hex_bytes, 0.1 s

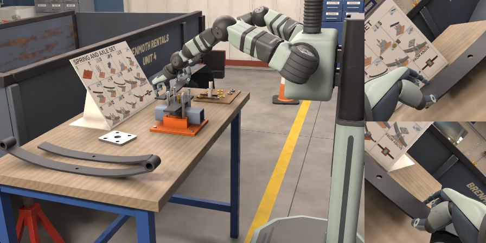R -17 537 2069, -11 98 -14, -93 -4 37, 25, tips 13 14 104, 14 65 105, 5 38 53, -9 36 47. L -107 535 1837, 2 98 18, 93 5 -36, 18, tips 14 -19 104, 15 -60 106, 5 -38 53, -8 -36 47. Base. Camera 1388, -1 34 94, 100 3 0

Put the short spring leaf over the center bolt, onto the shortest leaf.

8D97CC7D2800800800E1181980180280080080080080080080080080073D839780800800800F7D800800800800800800800800800800800800800800800
